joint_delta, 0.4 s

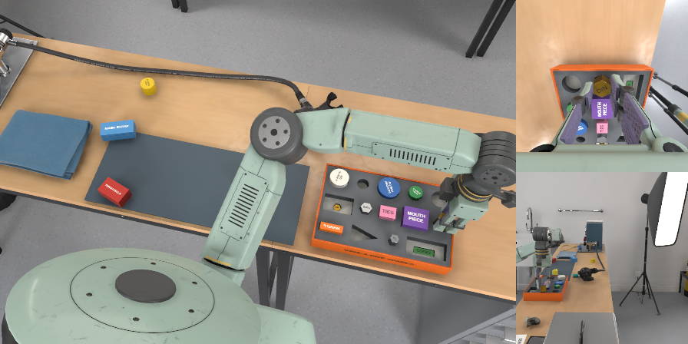R joints 6 114 81 87 66 99 -7, 531 -425 81, 0 0 -100, -100 2 0, 27. Torso joints 580. Camera 88 -147 1000, 45 12 -89, 22 -98 -2

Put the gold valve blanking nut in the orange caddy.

R494488509520510483493492
